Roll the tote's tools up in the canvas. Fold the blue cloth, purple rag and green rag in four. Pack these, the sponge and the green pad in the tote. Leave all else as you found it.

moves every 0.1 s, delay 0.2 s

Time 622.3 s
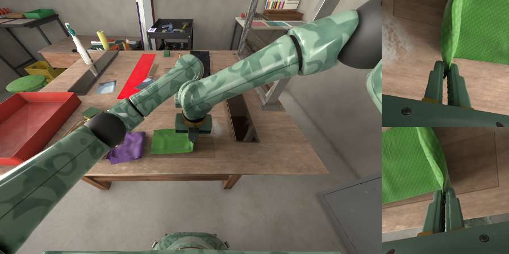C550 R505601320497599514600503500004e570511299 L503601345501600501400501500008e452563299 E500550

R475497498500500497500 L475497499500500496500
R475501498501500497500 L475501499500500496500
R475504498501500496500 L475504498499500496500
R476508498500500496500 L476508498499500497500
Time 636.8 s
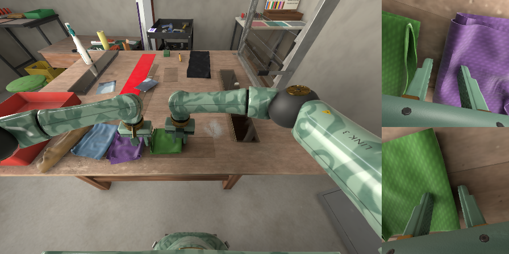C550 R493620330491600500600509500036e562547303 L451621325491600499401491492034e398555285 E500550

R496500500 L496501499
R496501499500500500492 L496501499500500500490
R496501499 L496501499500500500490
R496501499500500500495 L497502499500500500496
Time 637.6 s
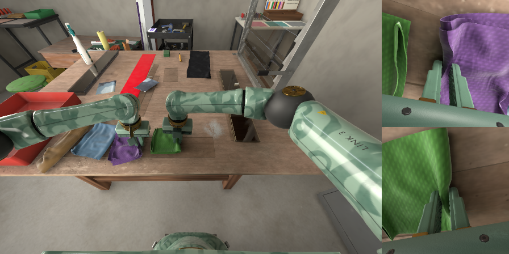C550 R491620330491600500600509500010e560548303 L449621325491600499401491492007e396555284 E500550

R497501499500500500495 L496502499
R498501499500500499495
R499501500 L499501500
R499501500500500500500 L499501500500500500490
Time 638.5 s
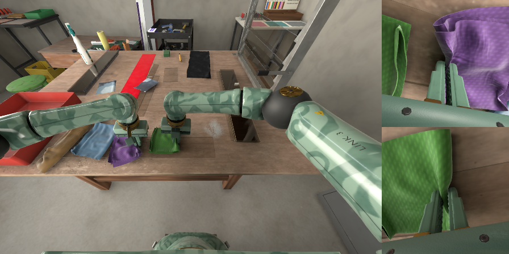C550 R489620330491600500600509500010e559548303 L447621325491600499401491491005e395555283 E500550

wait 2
R500497499 L500498499
R499494499 L499494499
R499489500 L499489500
R498485500 L498485500
R497483500 L497483500
R495483499 L496483499
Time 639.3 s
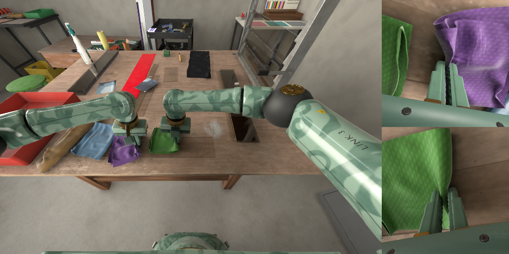C550 R489618330491600500600509500009e559546303 L447618325491600499401491491004e395553283 E500550

R494483499 L495484500
R494484499 L494484500
R494485500 L493484500
R493485500 L492485499
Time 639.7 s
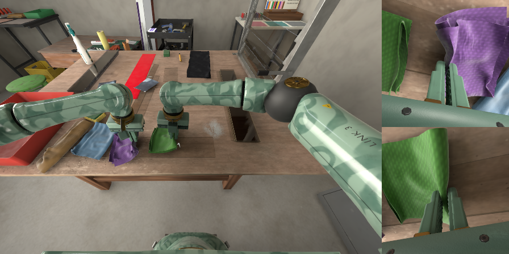C550 R487611330491600500600509500009e558542303 L446612325491600499401491491004e393549282 E500550

R492485500 L492485499
R492484500 L492485500
R492485500 L492485500
R492486499 L492485499
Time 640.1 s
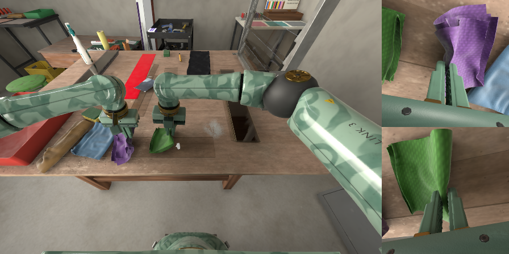C550 R485605330491600500600509500009e555539303 L442605325492600499401491491004e391546281 E500550

R493488499 L494488499
R496491500 L496491500
R498495500 L498495500
hold
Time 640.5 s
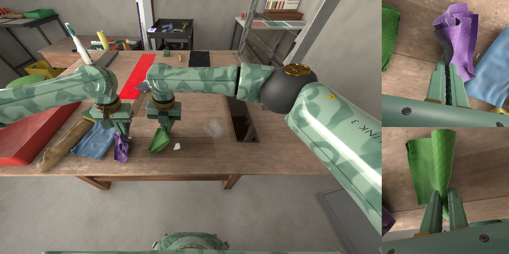C550 R481599330491600500600509500009e552536303 L439600325492600499401492491004e389543279 E500550

hold
hold
R499496499 L499496499
R498492499 L497492499
R496486499 L496486499
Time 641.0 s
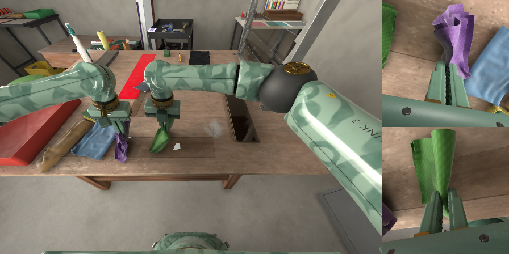C550 R481598330491600500600509500009e552535302 L439598325491600499401491491004e388542279 E500550

R495483500 L495483500
R494482500 L494482500
R494482500 L494482500
R494482499 L494482499
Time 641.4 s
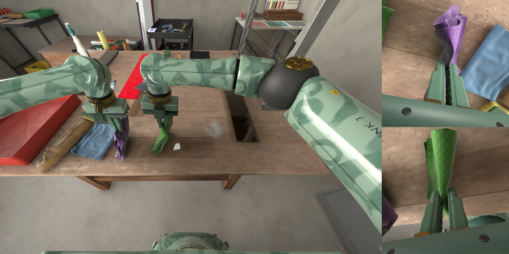C550 R479593330491600500600509500009e550532302 L437594325492600499401492491004e388540278 E500550

R494482500 L494482499
R495485500 L495485499
R497489499 L497489500
R499494499 L499494500
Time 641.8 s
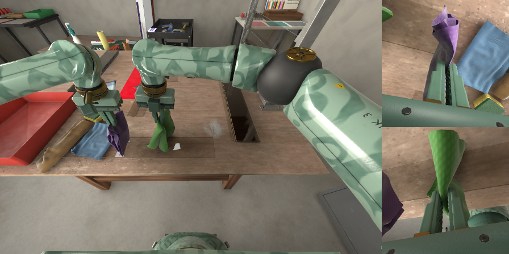C550 R477586330491600500600509500009e548528301 L435586325492600499401492491004e386536277 E500550

hold
L500499499
hold
hold
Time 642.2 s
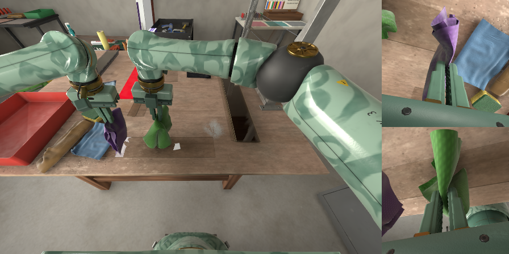C550 R476583330491600500600509500009e547527301 L434584325492600499401492491004e386534277 E500550

hold
hold
hold
hold
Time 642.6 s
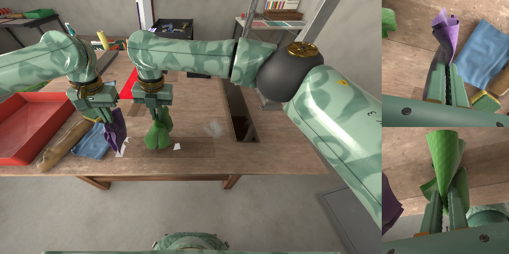C550 R476583330491600500600509500009e547527301 L434583325492600499401492491004e386534277 E500550

hold
hold
hold
hold
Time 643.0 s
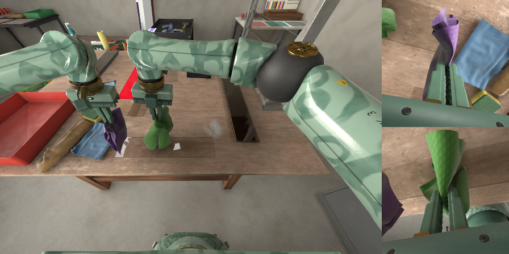C550 R476583330491600500600509500009e547527301 L434583325492600499401492491004e386534277 E500550

hold
hold
R500495499 L500495501
R500489497 L500489502
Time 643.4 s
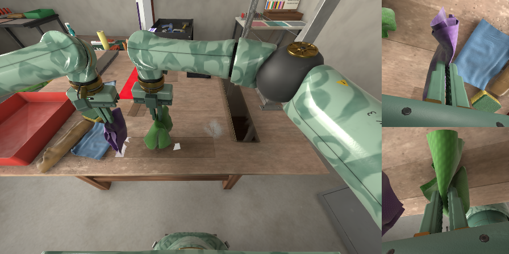C550 R476583330491600500600509500009e547527301 L434583325492600499401492491004e386534277 E500550

R501483496 L500482504
R501479494 L500478505
R501476494 L501477506
R501476494 L501476506
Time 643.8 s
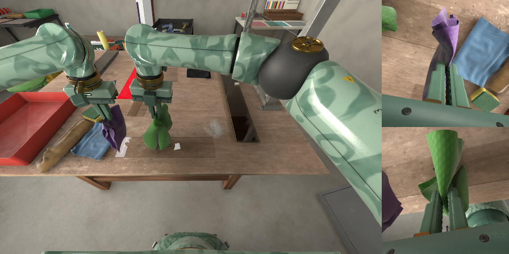C550 R476579329491600500600509500009e547525300 L434580326492600499401492491004e387532277 E500550

R502476495 L500476506
R502477495 L500476506
R502477494 L500476506500500501500
R501477494 L500476506
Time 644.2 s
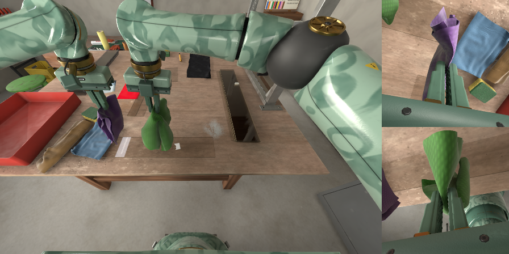C550 R476570327491600500600509500009e548519299 L434570329492600499401492491004e389527279 E500550

R501481495500500499500 L501480505
R501486497 L500486503
R500493498 L500493501
R500497499
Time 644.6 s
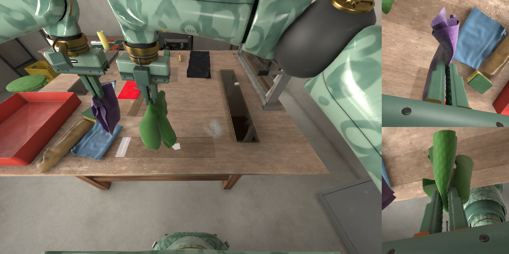C550 R477561325491600500600509500009e548513298 L434561332491600499401491491004e391521280 E500550

hold
L500499500
hold
hold
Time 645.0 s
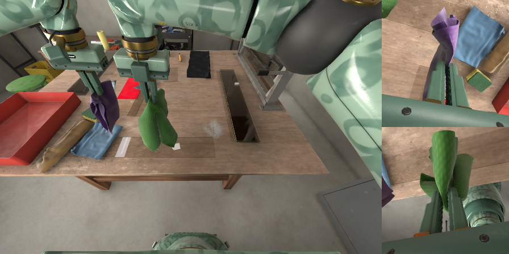C550 R477559325492600500600508500009e548512298 L434559332491600499401491491004e392520280 E500550

B500503500
B500507500
B500511500
B500515500
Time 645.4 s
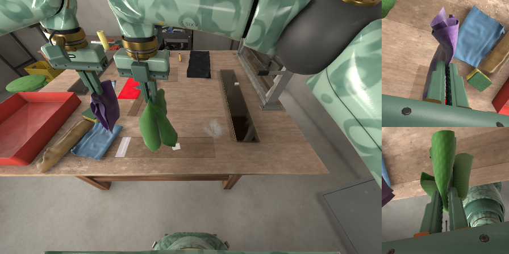C550 R477559325492600500600508500009e548512298 L434559332491600499401491491004e391520280 E500550

B500519500
B500523500
B500527500
B500531500
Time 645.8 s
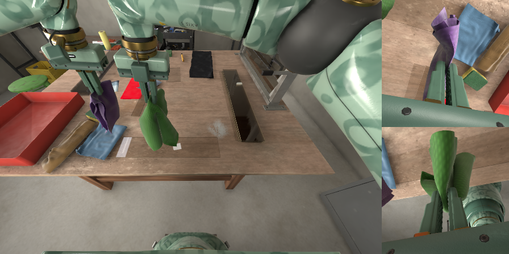C550 R477559325492600500600508500009e548512298 L434559332491600499401491491004e391520280 E500550

B500535501
B500538501
B500542500
B500545500
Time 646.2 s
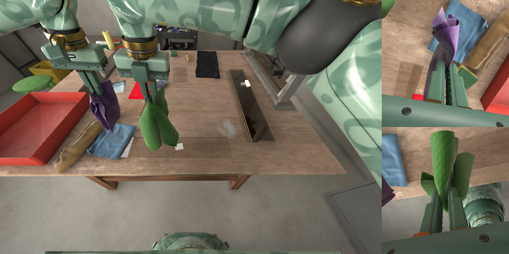C550 R477559325492600500600508500009e546512298 L434559332491600499401491491004e389520280 E500550

B500548500
B500551501
B500554501
B500556501
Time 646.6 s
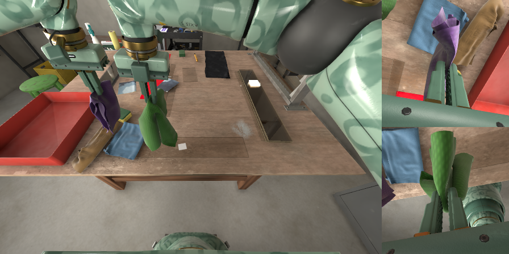C550 R477559325492600500600508500009e548512298 L434559332491600499401491491004e392520280 E500550

B500558500
B500559500
B500561500
B500563501
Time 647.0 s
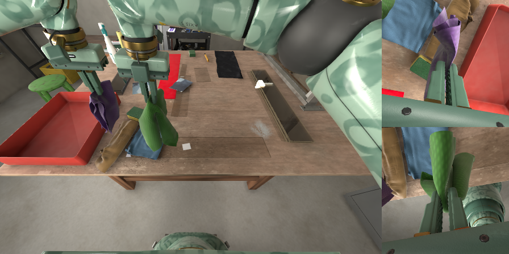C550 R477559325492600500600508500009e548512298 L434559332491600499401491491004e392520280 E500550

B500563501
B500564501
B500564501
B500565500
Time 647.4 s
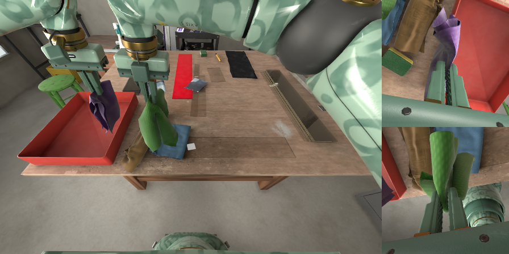C550 R477559325492600500600508500009e548512298 L434559332491600499401491491004e392520280 E500550

B500565500
B499564501
B499563501
B500562501
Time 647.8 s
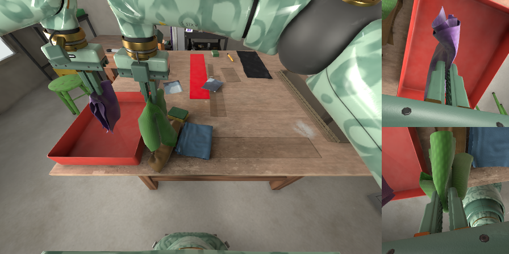C550 R477559325492600500600508500009e548512298 L434559332491600499401491491004e392520280 E500550

L501499499 B500561500
B500560500
B500558500
B500555501
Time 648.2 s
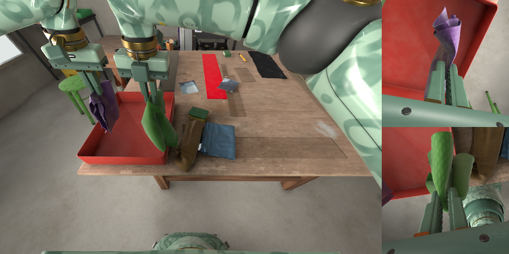C550 R477559325492600500600508500009e548512298 L434559332491600499401491491004e392520280 E500550

B500552501
B500551500
B500548500
B500545501
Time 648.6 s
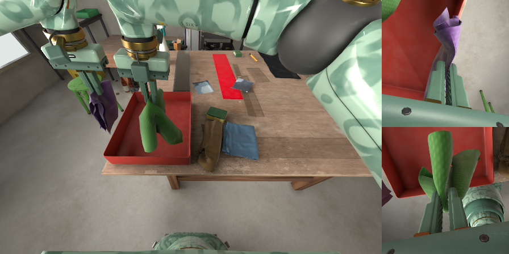C550 R477559325492600500600508500009e546512298 L434559332491600499401491491004e389520280 E500550

B500541501
B500538500
B500534500
B500531500
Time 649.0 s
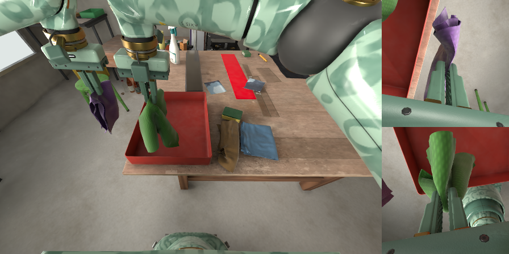C550 R477559325492600500600508500009e548512298 L434559332491600499401491491004e392520280 E500550

B500527501
B500523500
B500518500
B500514500
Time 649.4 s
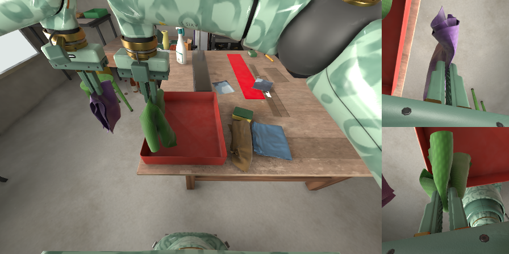C550 R477559325492600500600508500009e548512298 L434559332491600499401491491004e392520280 E500550

B500510500
B500506500
hold
hold
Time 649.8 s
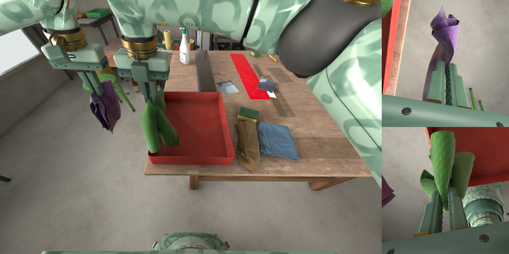C550 R477559325492600500600508500009e548512298 L434559332491600499401491491004e392520280 E500550

hold
hold
hold
hold
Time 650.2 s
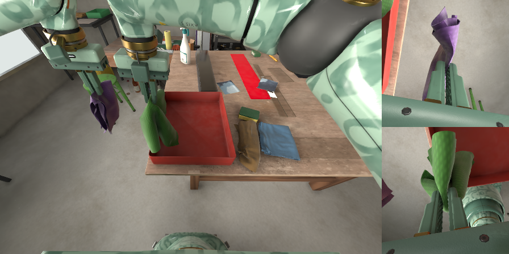C550 R477559325492600500600508500009e548512298 L434559332491600499401491491004e392520280 E500550

hold
hold
hold
hold
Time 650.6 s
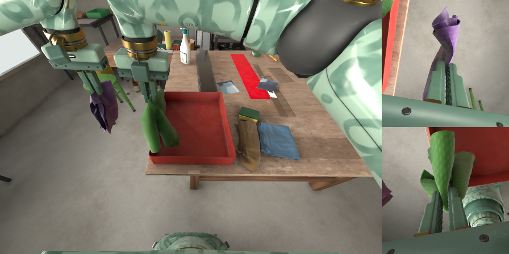C550 R477559325492600500600508500009e548512298 L434559332491600499401491491004e392520280 E500550

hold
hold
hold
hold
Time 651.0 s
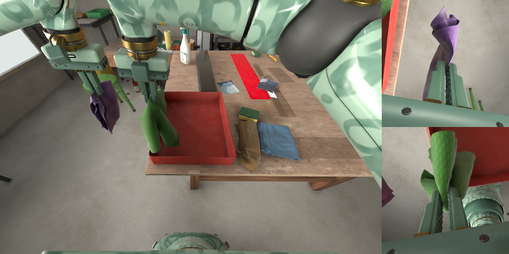C550 R477559325492600500600508500009e548512298 L434559332491600499401491491004e392520280 E500550

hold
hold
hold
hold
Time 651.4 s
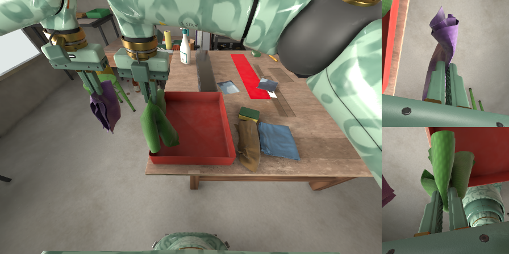C550 R477559325492600500600508500009e548512298 L434559332491600499401491491004e392520280 E500550

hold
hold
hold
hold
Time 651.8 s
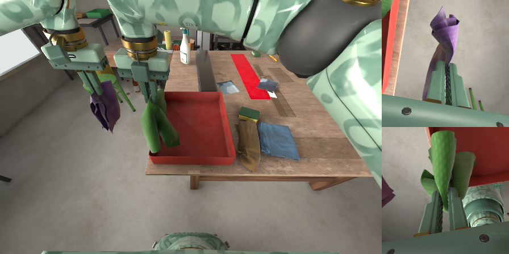C550 R477559325492600500600508500009e548512298 L434559332491600499401491491004e392520280 E500550

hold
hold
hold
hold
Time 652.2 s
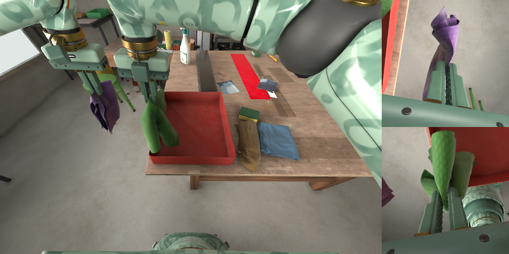C550 R477559325492600500600508500009e548512298 L434559332491600499401491491004e392520280 E500550

R503494499 L502499499
R506487498500499499500 L504499499
R510479497500498498500 L507498499
R514475497500498498500 L510498499
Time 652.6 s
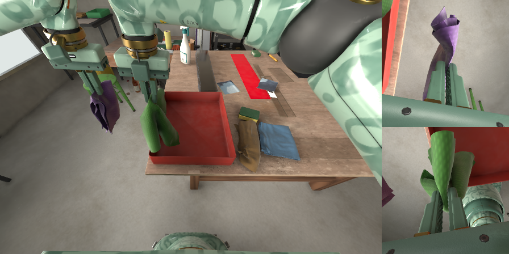C550 R478557324492600500600508501009e549510297 L435559332491600499401491491004e392520281 E500550

R519476497500497498500 L514498499
R523481496500497498500 L519498499500501500500
R527487495500497498500 L524498498500502501500
R530492495500497498500 L526498498500502501500
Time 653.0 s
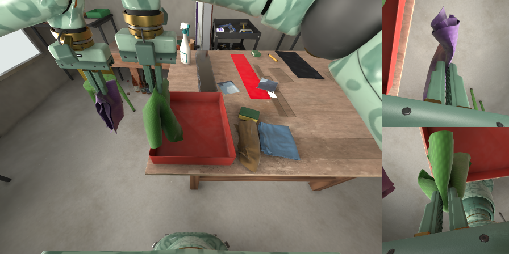C550 R484549324494600500600506504009e552506296 L439559332491600499401491491004e394519282 E500550

R532496495500496498500 L527499498500502501500
R532498496500496499500 L527500498500502501500
R531498496499497499500 L528500498500503501500
R531498496499497498500 L528499498
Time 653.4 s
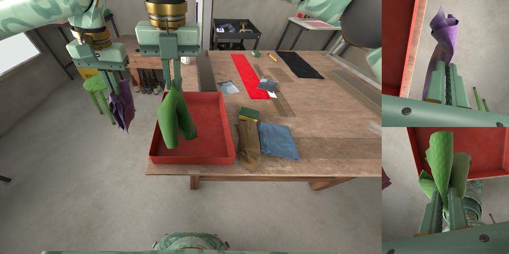C550 R496546322496600501600503509009e563503296 L450558332489599499401489494004e400517286 E500550

R531498495500497498500 L528498498500502500500
R531497495500497499500 L528499498500502500500
R531497495500497499500 L528499498500503501500
R532498495499497498500 L527500498
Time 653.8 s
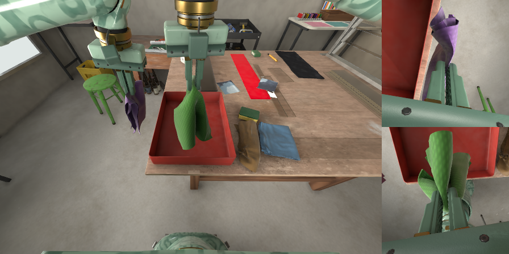C550 R509545320498600500599502513009e576502295 L461558331488599500401488497004e408515291 E500550

R531498495500497498500 L524502498500502501500
R531498496500496499500e526504494 L521505499500502501500
R531498496500496499500e525506494 L517509499500502501500
R531499496499497499500 L513511499501501501500
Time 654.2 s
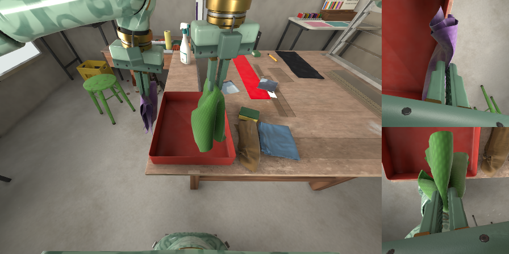C550 R522544318499600501598500518009e587502293 L472559331486599500401486500004e416514295 E500550

R530499497499497499500 L508515498
R530498497500496500500 L506516498500500502500
R531499496500496500500 L505518498500500502500
R531500496500497500500 L505518499500500502500
